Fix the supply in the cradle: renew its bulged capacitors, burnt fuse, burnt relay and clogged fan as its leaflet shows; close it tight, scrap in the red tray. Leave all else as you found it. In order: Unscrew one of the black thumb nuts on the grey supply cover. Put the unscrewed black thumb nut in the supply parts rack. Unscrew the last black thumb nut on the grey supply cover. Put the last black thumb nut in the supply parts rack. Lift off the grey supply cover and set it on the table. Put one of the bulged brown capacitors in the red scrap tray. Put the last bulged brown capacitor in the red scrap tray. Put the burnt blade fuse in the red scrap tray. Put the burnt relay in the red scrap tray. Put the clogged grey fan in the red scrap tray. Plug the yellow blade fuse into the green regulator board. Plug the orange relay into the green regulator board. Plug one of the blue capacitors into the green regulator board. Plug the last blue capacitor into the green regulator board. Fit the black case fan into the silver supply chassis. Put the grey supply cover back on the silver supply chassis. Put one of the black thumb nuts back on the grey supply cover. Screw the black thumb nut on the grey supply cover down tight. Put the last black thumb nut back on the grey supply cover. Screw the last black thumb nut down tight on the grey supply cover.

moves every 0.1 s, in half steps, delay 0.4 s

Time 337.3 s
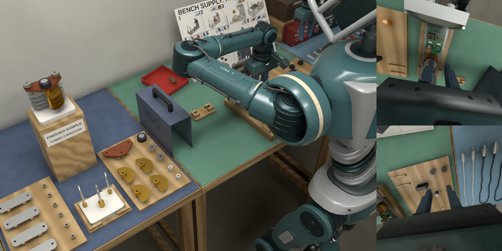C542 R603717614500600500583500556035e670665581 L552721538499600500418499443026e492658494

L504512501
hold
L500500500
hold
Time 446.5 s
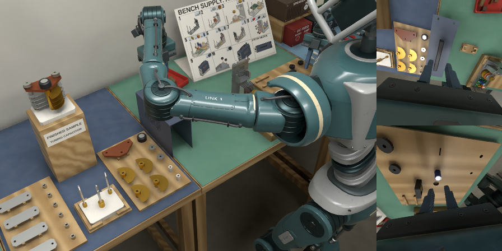C542 R607740591479593470581500442025e685677574 L465695521500600500582500557030e474658449

hold
hold
R501502498
R501506498
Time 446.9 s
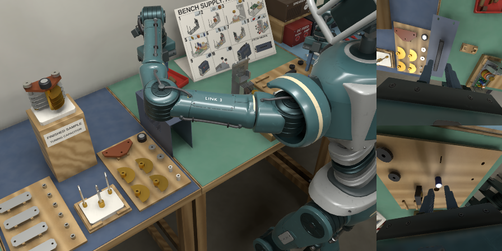C542 R608743592479593470581500442025e685676574 L465695521500600500582500557030e474658449

R501510498
R500512500501498498500
R500512500
R500512500
R500512500
R500510500
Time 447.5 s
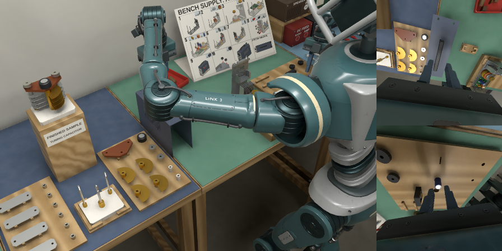C542 R608744591479593470581500442025e685677574 L465695521500600500582500557030e474658449

R500510500
R500510500
R500508500
R500504500
